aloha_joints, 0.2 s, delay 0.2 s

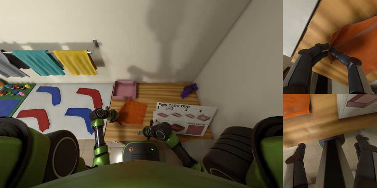R joints -38 -34 138 27 -73 137, 219 -51 109, 0 0 -100, -17 -99 0, 126, tips 0 -75 146, 12 74 147, -12 74 147. L joints 16 -20 120 39 -87 108, 359 231 51, 1 0 -100, 53 -85 1, 0, tips 0 8 142, 12 -8 144, -12 -9 145. Torso joints 657. Base. Head 0 57. Camera 100 0 869, 54 0 -84, 0 -100 0
[0.288, -0.353, 2.090, 0.676, -1.522, 1.881, 0.00, 0.000, 0.008, 0.142, 0.012, -0.008, 0.144, -0.012, -0.009, 0.145, -0.669, -0.599, 2.408, 0.463, -1.282, 2.398, 1.00, 0.000, -0.075, 0.146, 0.012, 0.074, 0.147, -0.012, 0.074, 0.147, 0.657, 0.000, 0.000, 0.000, -0.001, 1.002]

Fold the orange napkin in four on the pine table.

[0.440, -0.406, 2.117, 0.695, -1.577, 1.770, 0.00, 0.000, -0.006, 0.135, 0.012, 0.002, 0.139, -0.012, 0.003, 0.139, -0.669, -0.599, 2.408, 0.463, -1.282, 2.398, 1.00, 0.000, -0.075, 0.146, 0.012, 0.074, 0.147, -0.012, 0.074, 0.147, 0.657, 0.000, 0.000, 0.000, 0.000, 1.002]
